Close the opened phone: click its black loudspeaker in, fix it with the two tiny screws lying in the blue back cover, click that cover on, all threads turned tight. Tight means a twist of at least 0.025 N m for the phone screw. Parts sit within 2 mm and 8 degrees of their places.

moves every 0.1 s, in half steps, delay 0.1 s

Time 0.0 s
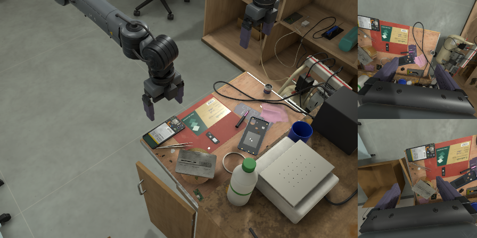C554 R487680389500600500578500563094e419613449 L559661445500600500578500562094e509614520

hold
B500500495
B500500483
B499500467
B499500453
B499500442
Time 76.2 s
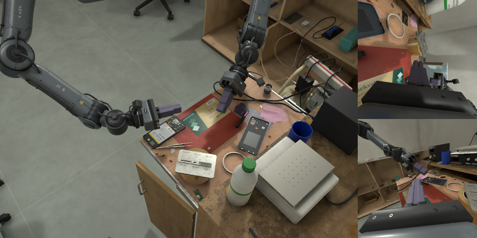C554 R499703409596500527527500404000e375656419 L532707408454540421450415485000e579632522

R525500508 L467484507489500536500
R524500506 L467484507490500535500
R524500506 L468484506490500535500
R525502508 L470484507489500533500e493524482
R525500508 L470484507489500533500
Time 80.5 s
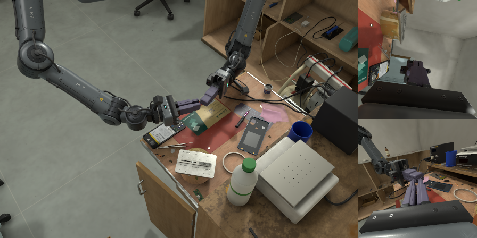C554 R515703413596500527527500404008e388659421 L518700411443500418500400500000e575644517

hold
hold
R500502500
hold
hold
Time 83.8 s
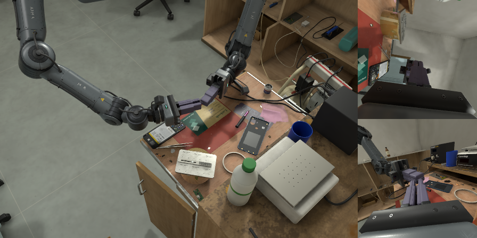C554 R515703413596499527527500404008e389660422 L518700411443500418500400500000e575644517

R499500498500500500503
R500500500500500500496
R500500500
hold
R500498500500500500497
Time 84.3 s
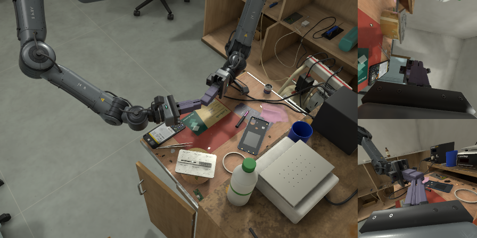C554 R515703413596499527527500404003e389660422 L518700411443500418500400500000e575644517

hold
R500500500500500500504
hold
hold
hold
hold
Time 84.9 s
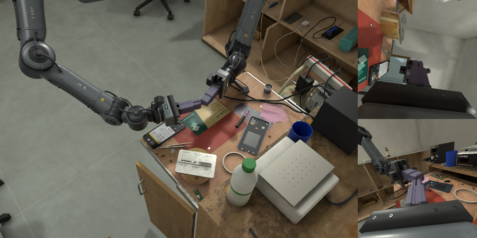C554 R515703413596499527527500404002e389659422 L518700411443500418500400500000e575644517

hold
hold
L500500500500500500513
hold
hold
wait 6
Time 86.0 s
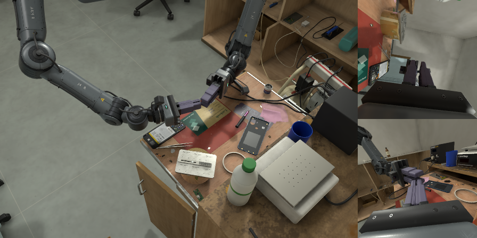C554 R515703413596499527527500404003e389660422 L518700411443500418500400500014e575644517

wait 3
R483500496 L513500502
R468500490 L525500508
R467504489501504507500 L526502509503498500500
R474510488504508515500 L521502506506498500497
R480512486508512522500 L508504504510498502500
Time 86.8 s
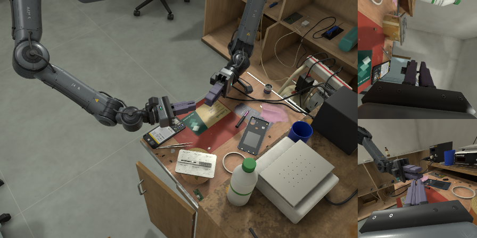C554 R510704412597501526526501403003e384658420 L522700413444501417500400499014e576643519

R481514484508514528500 L494510500517496504500
R480518486509516529500 L480514496525494505500
R480520486509516529500 L474516494531494505500
R481518487509516529500 L471516496532494507497
R483516486510516531500 L471516496532494507500
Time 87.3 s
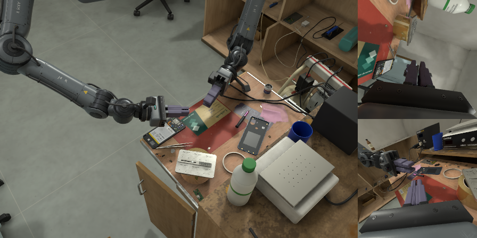C554 R505708408596524514511514402003e377648416 L520703412447514416505402480011e577640521

R481518487509516532500 L471516496532494507497
R480518486507516530500 L471516496532494507500
R478518487509516529500e505460490 L471516496531494505500
R478516487510516531500 L472518498531494505500e499490477
R478516487510516531500 L469516497532494507500e498490473
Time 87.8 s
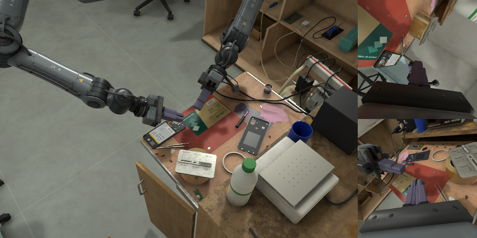C554 R499713404587549502489523403003e375638413 L512708411451536421513413452000e577638519

R478516487507516530500 L469516497532494507500e498490473
R480518488507516530500 L469514497532494507500e494492465
R480516488509518529500 L470516499532494507500
R477516488510518531500 L472516498531494505500
R475516489510516531500 L470514499531494505500
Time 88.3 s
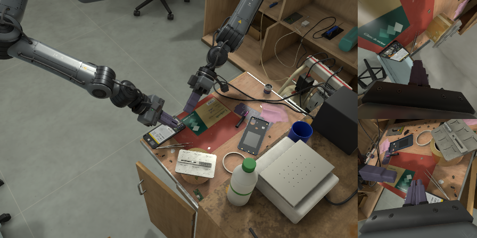C554 R493718401569572495467525409003e380629411 L503713411452555432522432430000e576635510

R477514488507516530500 L470514499531494505500
R478514490507516530500 L470514499532494507500
R477514488510516531500 L469514500532494507500
R475514489510516531500 L470514499531494505500
R474514491507516530500 L469514500531494505500
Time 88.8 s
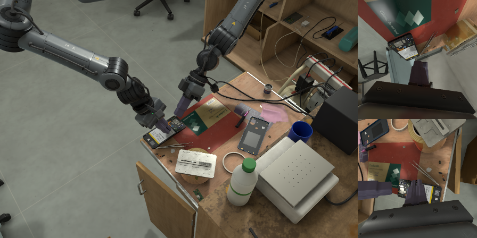C554 R486722397545589494446521418003e390623412 L495717411452571448530458414000e573634498

R474514491507516530500 L469512500532494507500e476492447
R475514489510516531500 L469512500532494507500
R477512491509516529500 L470512499531494505500
R475512492509516529500 L470516499528494505500
R476514494508516528500 L472520501522494505500
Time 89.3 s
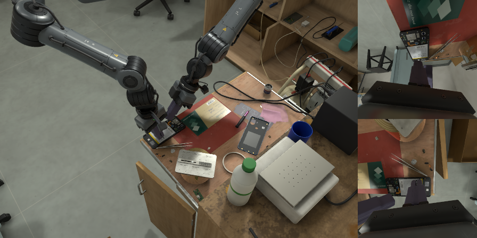C554 R479726395517599497430510429003e404622416 L486720411450580468537487408000e566634485

R482518494505512522500 L477528498515496503500
R489520496504508515500 L482534497510500502500
R493526498502504509500 L483538496
R497526500 L485538494
R498518501 L493524498
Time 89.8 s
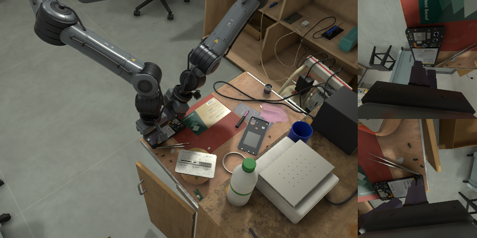C554 R475731393499600502422501437003e416627421 L480728410448583478540500408000e559638477

L499508498
hold
hold
hold
hold
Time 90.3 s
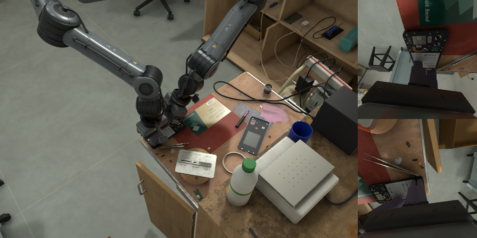C554 R475733393499600502422500437003e416628421 L479732409448583478539500408000e558640476

hold
L500504500
L498510501500498500500
L500512503
L500508503
hold
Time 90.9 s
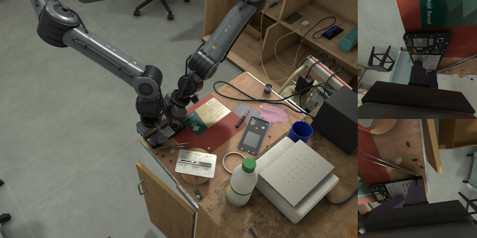C554 R474733393499600502422500437003e416628421 L479733410448583477540500408000e558641476

hold
hold
R500504500
R498508501
R500508503
hold
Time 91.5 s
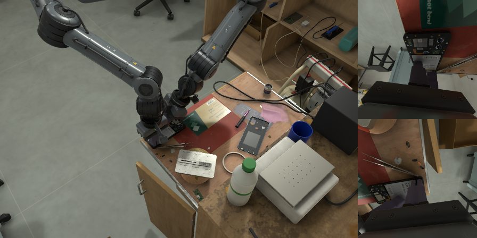C554 R475734393499600502422500437003e416629422 L479733410448582477540500408000e558641476

R500502500
hold
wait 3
R498500501502500499500
hold
hold
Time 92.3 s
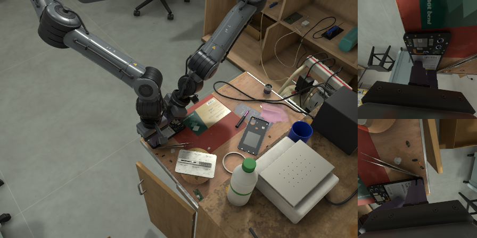C554 R474735394500600502422501437003e416629421 L479733410448582477540500408000e558641476

hold
R501500502498500501500
R501500502497500503500
R500500500
hold
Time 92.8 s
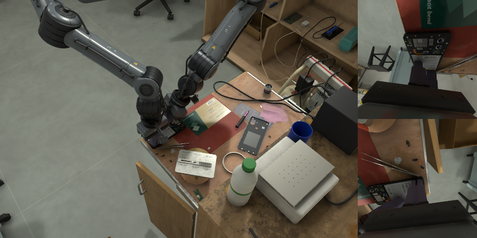C554 R475735394499600501422500437003e417629422 L479733410448582477540500408000e558641476

hold
hold
R500500500503500500500
hold
hold
hold
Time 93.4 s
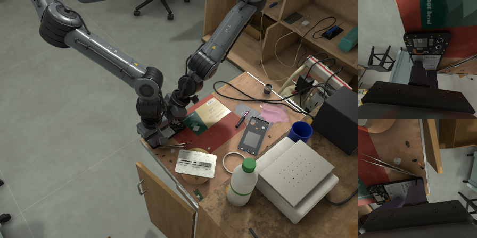C554 R475735393498600502422500437003e417629422 L479733410448582477540500408000e558641476

hold
R500502503500500497500
hold
R500500500499500498500
hold
hold
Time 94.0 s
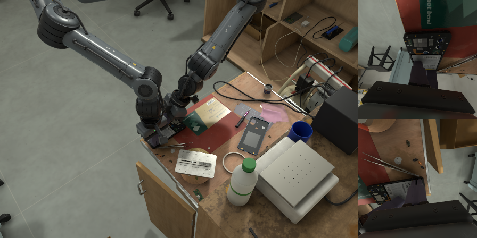C554 R475735394500600502422501437003e416629421 L479733410448582477540500408000e558641477

R497500500500500503500
hold
R500500500500500503500
hold
hold
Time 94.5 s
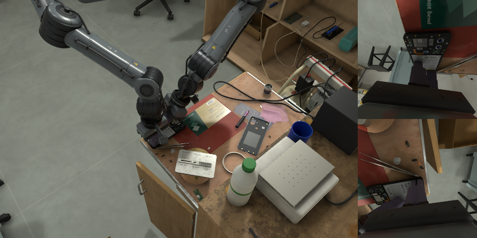C554 R474735394498600501422499437003e417629422 L479733410448582477540500408000e558641477

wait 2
R501502502
R500504500
R498504501
R498504501
hold
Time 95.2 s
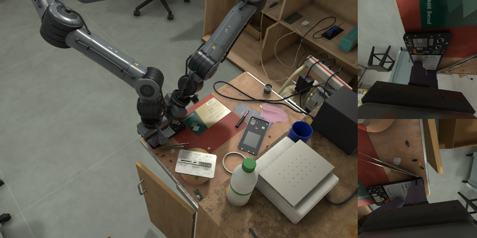C554 R474735394498600501422499437003e418630422 L479733410448582477540500408000e558641476

hold
hold
hold
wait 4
R500504500500500500510
hold
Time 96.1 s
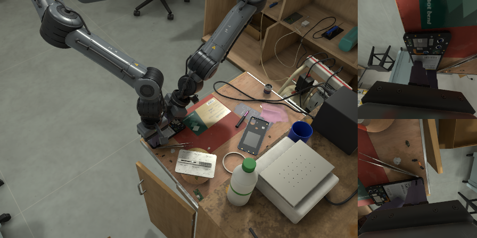C554 R474735394498600501422499437003e417630422 L479733410448582477540500408000e558641476

hold
hold
hold
hold
R502500506
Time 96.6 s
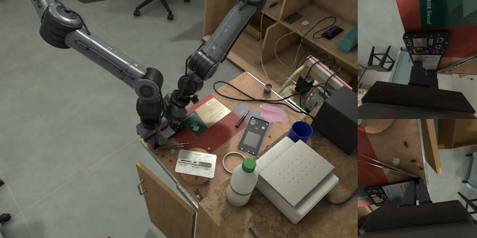C554 R474735393498600501422499437012e417630422 L479733410448583477540500408000e558641476

R502494506
R501488504
R500484500
R499488498
hold
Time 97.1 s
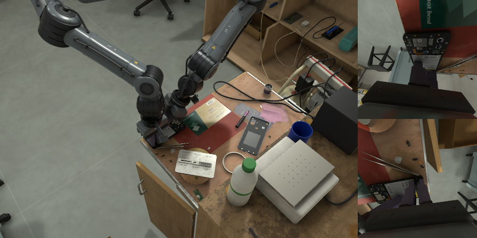C554 R474733394498600501422499437013e417628422 L479733410448582477540500408000e558641476

R500500500
hold
hold
hold
R501506502500500500496
R503512500
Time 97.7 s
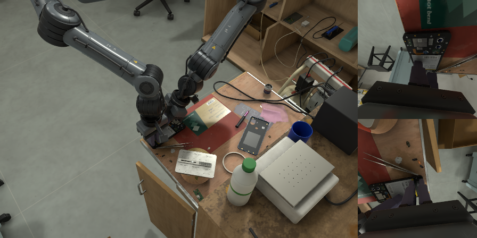C554 R474732394498600501422499437013e417628422 L479733410448582477540500408000e558641476

R502514499
R500510500
hold
R501502502
hold
